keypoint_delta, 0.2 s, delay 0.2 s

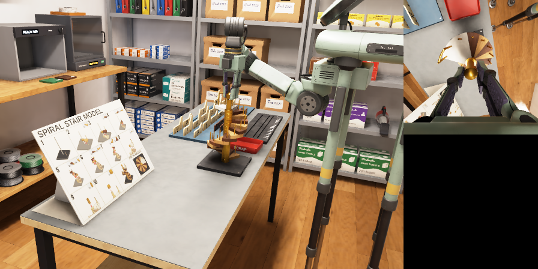R 121 306 1324, 0 100 0, 79 0 -61, 26. Base. Camera 604, 1 34 94, 100 -4 0

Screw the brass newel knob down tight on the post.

R499500500522500485478500514 B500500500
